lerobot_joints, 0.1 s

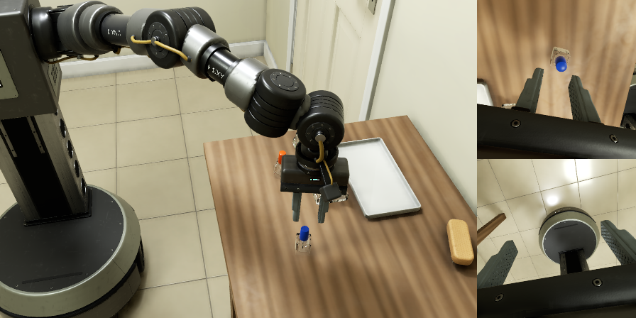R joints 143 -7 -129 87 -45 54 -172, 502 0 184, 0 0 -100, 0 -100 0, 110. L joints -62 144 -1 35 -39 71 94, 593 672 92, 8 -3 -100, -26 -96 1, 34. Torso joints 560. Camera 1128 455 789, -70 12 -70, 18 98 -2
{"right_j1.pos": 142.5, "right_j2.pos": -6.7, "right_j3.pos": -128.6, "right_j4.pos": 87.2, "right_j5.pos": -45.4, "right_j6.pos": 54.0, "right_j7.pos": -172.3, "right_grip.pos": 100, "left_j1.pos": -61.8, "left_j2.pos": 143.5, "left_j3.pos": -0.7, "left_j4.pos": 35.0, "left_j5.pos": -38.7, "left_j6.pos": 71.3, "left_j7.pos": 93.5, "left_grip.pos": 31, "t1.pos": 559.7}

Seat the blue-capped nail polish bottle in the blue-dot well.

{"right_j1.pos": 142.5, "right_j2.pos": -6.7, "right_j3.pos": -128.5, "right_j4.pos": 87.3, "right_j5.pos": -45.4, "right_j6.pos": 54.0, "right_j7.pos": -172.2, "right_grip.pos": 100, "left_j1.pos": -62.5, "left_j2.pos": 144.2, "left_j3.pos": -0.7, "left_j4.pos": 34.4, "left_j5.pos": -35.2, "left_j6.pos": 71.4, "left_j7.pos": 96.4, "left_grip.pos": 31, "t1.pos": 559.9}
